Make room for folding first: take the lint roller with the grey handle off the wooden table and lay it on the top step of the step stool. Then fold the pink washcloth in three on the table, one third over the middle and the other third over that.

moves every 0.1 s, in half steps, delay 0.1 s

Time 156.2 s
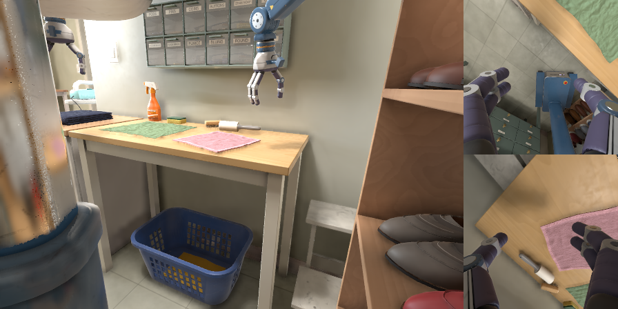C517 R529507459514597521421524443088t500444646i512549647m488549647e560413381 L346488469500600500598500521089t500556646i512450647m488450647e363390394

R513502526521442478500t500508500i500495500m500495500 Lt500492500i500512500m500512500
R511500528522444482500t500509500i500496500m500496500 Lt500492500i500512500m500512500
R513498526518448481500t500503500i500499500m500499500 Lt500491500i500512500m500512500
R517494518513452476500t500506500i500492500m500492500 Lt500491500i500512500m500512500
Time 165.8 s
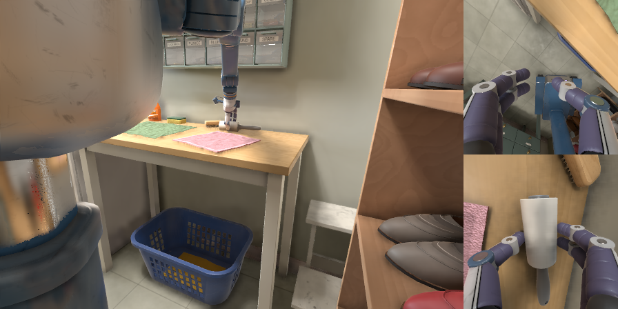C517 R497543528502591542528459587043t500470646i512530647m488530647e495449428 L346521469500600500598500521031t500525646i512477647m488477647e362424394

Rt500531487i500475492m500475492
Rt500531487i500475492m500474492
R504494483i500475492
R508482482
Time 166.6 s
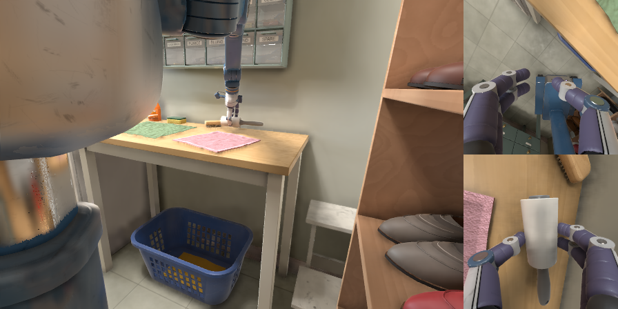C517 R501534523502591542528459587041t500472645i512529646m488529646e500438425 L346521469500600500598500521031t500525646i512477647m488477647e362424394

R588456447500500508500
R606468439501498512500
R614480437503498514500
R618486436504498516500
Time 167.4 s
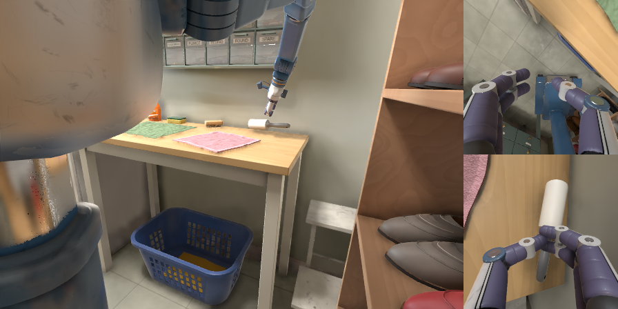C517 R545528504483587547535460585000t500499637i512507641m488507642e542437402 L346521469500600500598500521031t500525646i512477647m488477647e362424394

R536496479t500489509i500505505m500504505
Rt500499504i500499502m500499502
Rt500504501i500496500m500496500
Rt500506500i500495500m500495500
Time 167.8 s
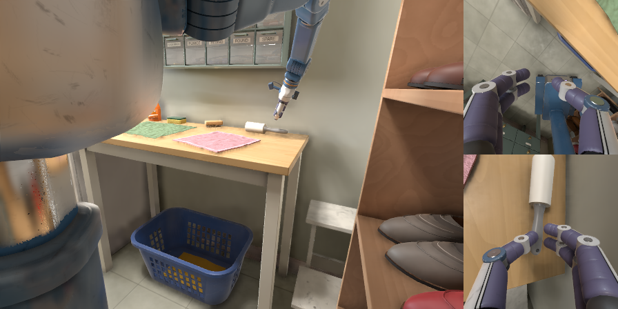C517 R549528503484587547536460585005t500489646i512511647m488511647e544438401 L346522469500600500598500521031t500525646i512477647m488477647e362424394

Rt500506500i500495500m500494500
Rt500504500i500495500m500495500
Rt500491500i500506500m500507500
R499494488t500478500i500519500m500521500
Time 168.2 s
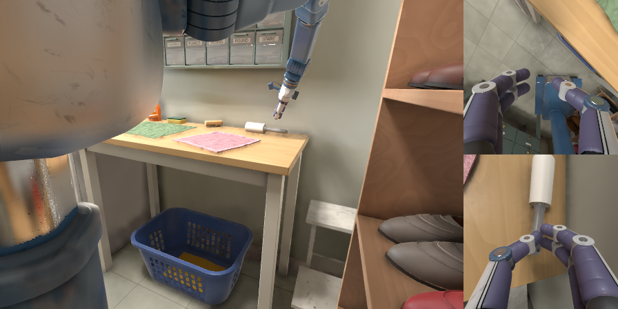C517 R549528503484587547536461585000t500493646i512507647m488506647e544438401 L346521469500600500598500521031t500525646i512477647m488477647e362424394

R496494491498504499500t500469500i500526501m500532500
R491494496497506497500t500473499i500527500m500526500
R484496500497508495500t500483499m500518499
R478496503494510493500
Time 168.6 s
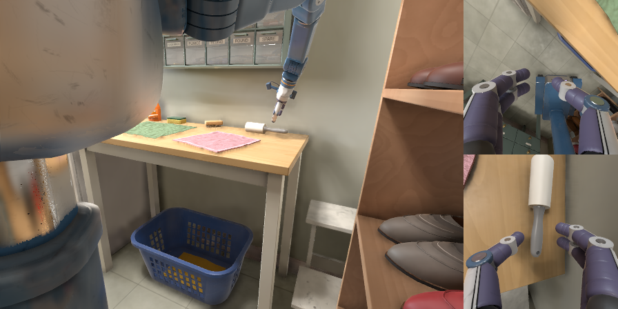C517 R547528505487588547538461584057t500462646i512535647m488536647e541437403 L346521469500600500598500521031t500525646i512477647m488477647e362424394

R473496507494512491500
R467498510494512491500
R464498513493514489500
R465498515491514490500
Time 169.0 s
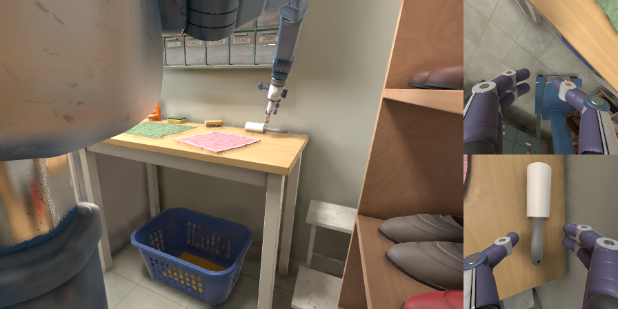C517 R540528509496590543542463583063t500459645i512539647m488540646e532434410 L346521469500600500598500521031t500525646i512477647m488477647e362424394

R465498517491514490500
R468498514493514489500
R472498511496512491500
R479498505496510493500
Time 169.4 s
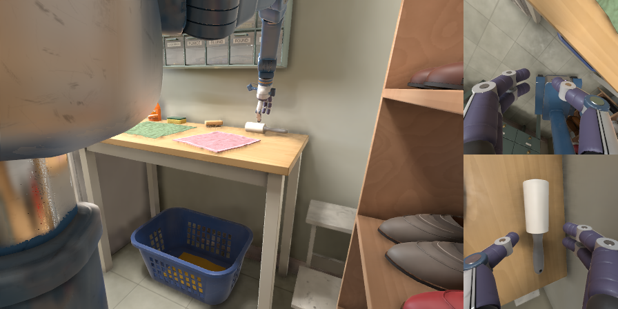C517 R532529514506592538547464580063t500459645i512539647m488540646e520434417 L346522469500600500598500521031t500525646i512477647m488477647e362424394

R486496501497508495500
R491496498497506497500
R497496497
R500496492500502498500
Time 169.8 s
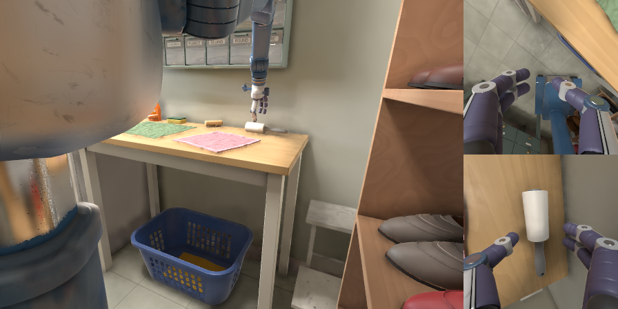C517 R529529516509593536549465579063t500459645i512539647m488540646e516435419 L346521469500600500598500521031t500525646i512477647m488477647e362424394

hold
R506496490
hold
hold
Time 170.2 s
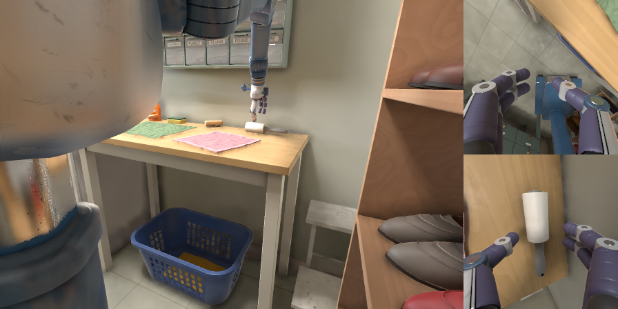C517 R529529516510593536549464579063t500459645i512539647m488540646e516436420 L346521469500600500598500521031t500525646i512477647m488477647e362424394

R504502491
R504508491
R505518495
R507526496
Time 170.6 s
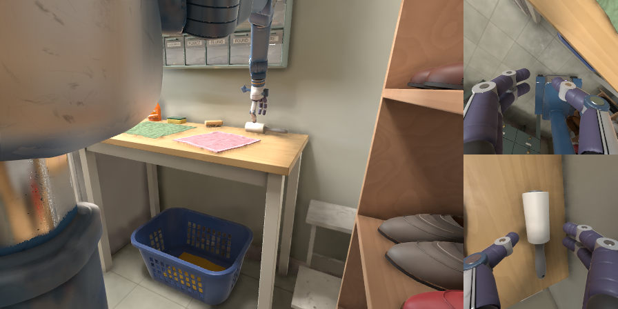C517 R530531516510593536549464579063t500459645i512539647m488540646e515437421 L346521469500600500598500521031t500525646i512477647m488477647e362424394

R505534497
R506536499
R506536499
R506530499
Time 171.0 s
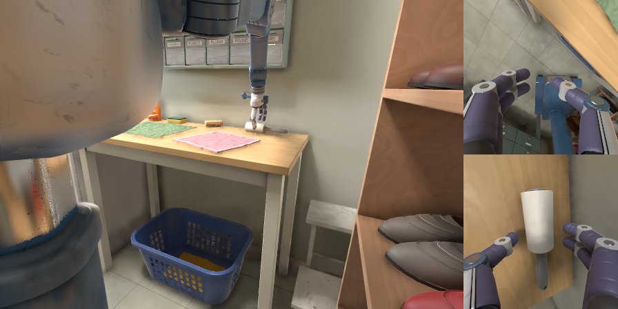C517 R530540518510593535549465579063t500459645i512539647m488540646e513445424 L346521469500600500598500521031t500525646i512477647m488477647e362424394

R503522497
R505516495
R504508493
R504502491
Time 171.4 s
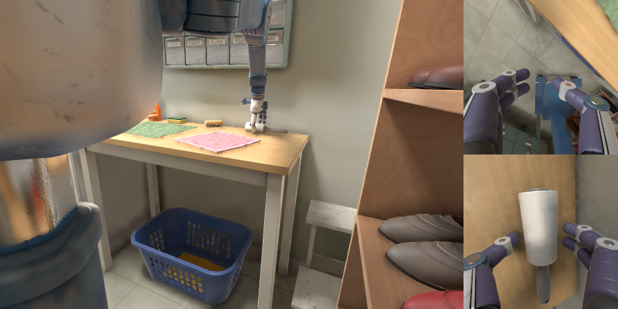C517 R530544520510593535549465579063t500460645i512539647m488540646e512449425 L346521469500600500598500521031t500525646i512477647m488477647e362424394

R503502489
hold
hold
Rt500505500i500495500m500495500
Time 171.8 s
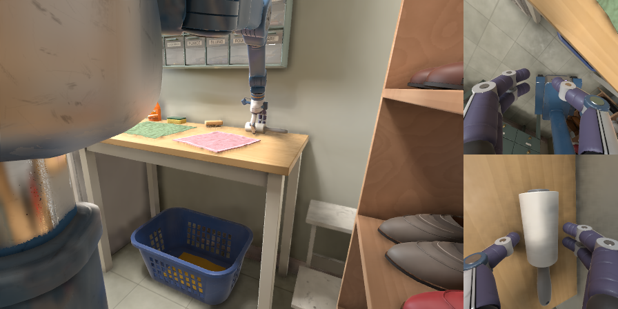C517 R530544520510593535549465580062t500460645i512539647m488540646e512450425 L346521469500600500598500521031t500525646i512477647m488477647e362424394

hold
Ri500495500
R506498490501500498500t500505500i500495500m500495500
Rt500504501i500495500m500495500
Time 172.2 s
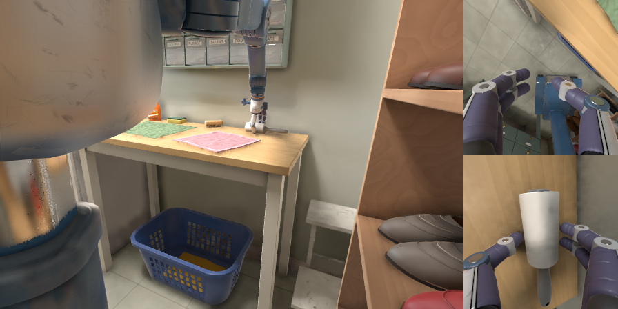C517 R530545520510593535549465580052t500465645i512534647m488535646e512450425 L346521469500600500598500521031t500525646i512477647m488477647e362424394

Rt500504501i500495500m500495500
Rt500504500i500495500m500495500
Rt500501500i500499500m500495500
Rt500501500i500499500m500499500
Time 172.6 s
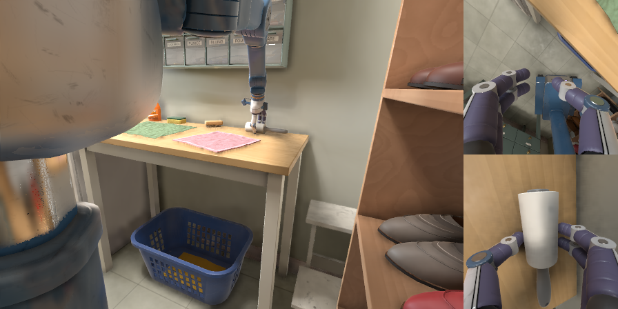C517 R530545520510593536549464580045t500468646i512531647m488531647e512450425 L346521469500600500598500521031t500525646i512477647m488477647e362424394

Rt500510498i500493499m500494499
Rt500519495i500486497m500488497
Rt500524492i500481495m500483495
Rm500482495
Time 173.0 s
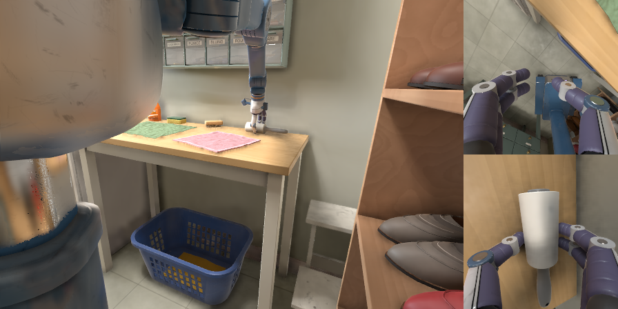C517 R530545520510593536549464580042t500471645i512530647m488530646e512450425 L346521469500600500598500521031t500525646i512477647m488477647e362424394

Rt500523492i500480494m500481495
hold
hold
hold
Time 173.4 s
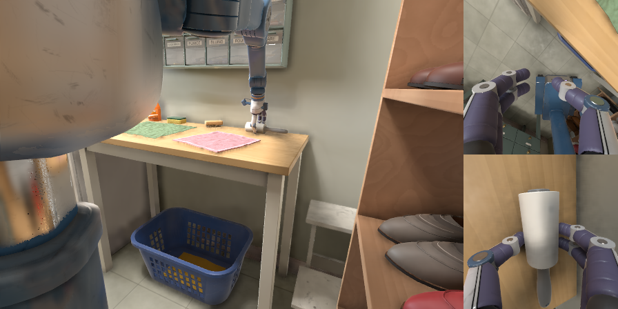C517 R530545520510593536549464580042t500471645i512530647m488530646e512450425 L346521469500600500598500521031t500525646i512477647m488477647e362424394

hold
R504488484
R506482482
R507468478
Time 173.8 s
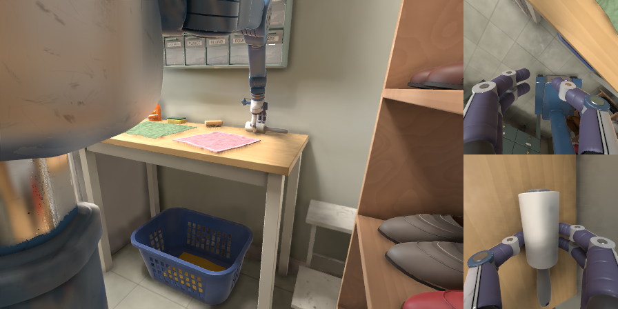C517 R531544519510593536549464580042t500471645i512530646m488530646e512448425 L346521469500600500598500521031t500525646i512477647m488477647e362424394

R508458473500502500500
R507450463500500502500
R505448455501498506500
R503452452500496508500
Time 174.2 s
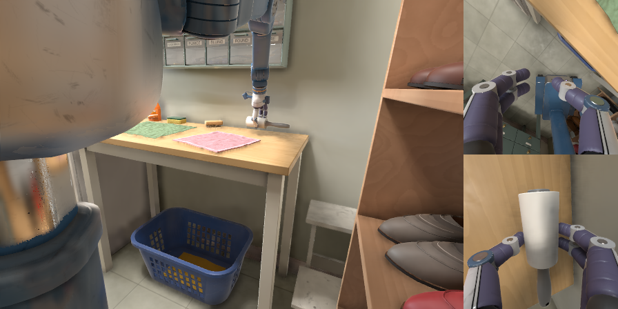C517 R531535514507593537549465580042t500471645i512530646m488530646e518438419 L346521469500600500598500521031t500525646i512477647m488477647e362424394

R499462453500494510500
R494474460500496510500
R495486470500496508500
R499492480
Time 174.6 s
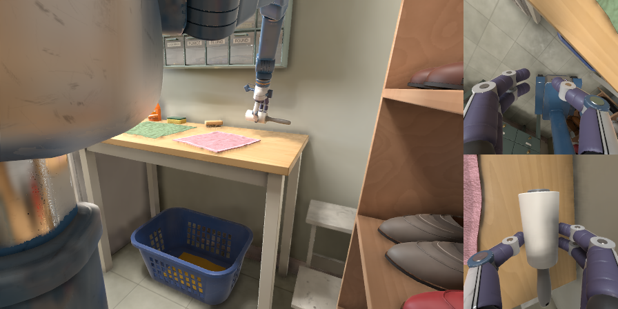C517 R529530508498593538548467582042t500471645i512530646m488530646e525431413 L346521469500600500598500521031t500525646i512477647m488477647e362424394

hold
R503496489
hold
R505494488
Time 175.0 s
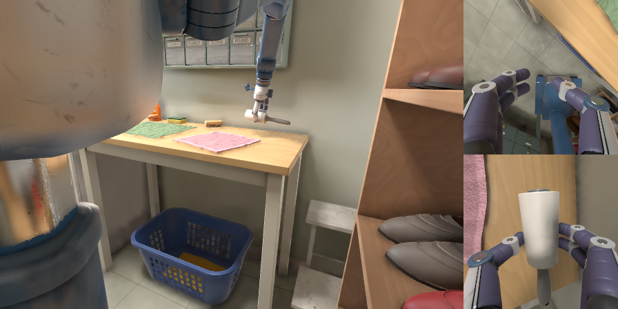C517 R529530507498593538547468582042t500471645i512530646m488530646e525431413 L346521469500600500598500521031t500525646i512477647m488477647e362424394

R515494484500502502500
R528494479503500503500
R550494469504500507500
R573496461504500509500
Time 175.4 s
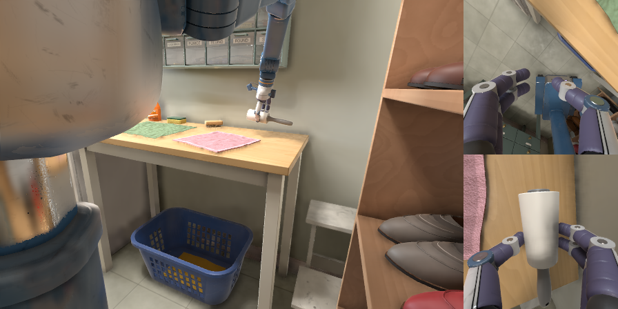C517 R534530505495592539548468582042t500471645i512530646m488530646e531432409 L346522469500600500598500521031t500525646i512477647m488477647e362424394

R591496459504500509500
R602498461506502509500
R606498462505506505500
R608500461503508503500
